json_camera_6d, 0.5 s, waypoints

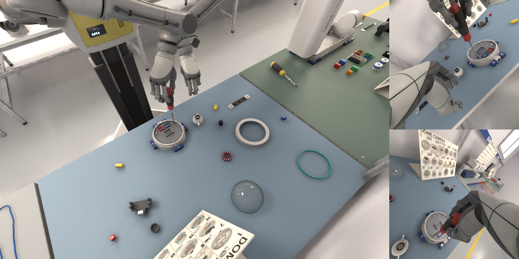R -94 -124 717, 5 60 80, -42 74 -53, 26, tips 15 28 134, 25 69 135, 7 71 135, -11 65 132. L -22 -188 893, 4 59 81, -40 -73 55, 42, tips 14 -22 134, 26 -80 135, 7 -80 135, -11 -44 71. Base. Camera 705, -4 -59 -81
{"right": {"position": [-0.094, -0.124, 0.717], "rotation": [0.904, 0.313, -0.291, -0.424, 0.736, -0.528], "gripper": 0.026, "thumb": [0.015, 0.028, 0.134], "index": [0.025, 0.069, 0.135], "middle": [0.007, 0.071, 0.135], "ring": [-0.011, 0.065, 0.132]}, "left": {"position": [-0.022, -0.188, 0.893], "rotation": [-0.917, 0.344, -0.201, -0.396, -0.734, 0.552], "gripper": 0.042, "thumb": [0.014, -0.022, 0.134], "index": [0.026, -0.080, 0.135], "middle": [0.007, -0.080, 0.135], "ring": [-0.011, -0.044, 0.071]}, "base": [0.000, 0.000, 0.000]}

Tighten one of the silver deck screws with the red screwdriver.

{"right": {"position": [-0.095, -0.122, 0.718], "rotation": [0.014, 0.806, -0.592, -0.999, 0.028, 0.015], "gripper": 0.011, "thumb": [0.008, 0.046, 0.129], "index": [0.024, 0.060, 0.132], "middle": [0.007, 0.065, 0.133], "ring": [-0.011, 0.065, 0.132]}, "left": {"position": [-0.022, -0.188, 0.893], "rotation": [-0.917, 0.344, -0.201, -0.396, -0.734, 0.551], "gripper": 0.042, "thumb": [0.014, -0.022, 0.134], "index": [0.026, -0.079, 0.135], "middle": [0.007, -0.079, 0.135], "ring": [-0.011, -0.044, 0.071]}, "base": [0.000, 0.000, 0.000]}
